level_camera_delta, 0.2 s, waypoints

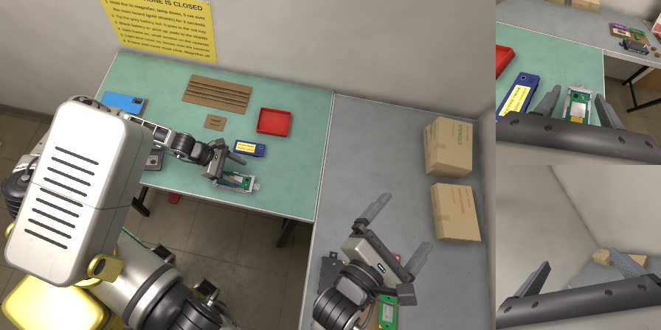R 292 586 136, 70 7 71, 65 35 -67, 110. L -19 967 390, 79 59 -18, -22 0 -98, 64. Base. Camera 1038, 1 92 40, 100 -1 0

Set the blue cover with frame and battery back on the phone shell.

R500500500 L510499536500500499500 B500500500
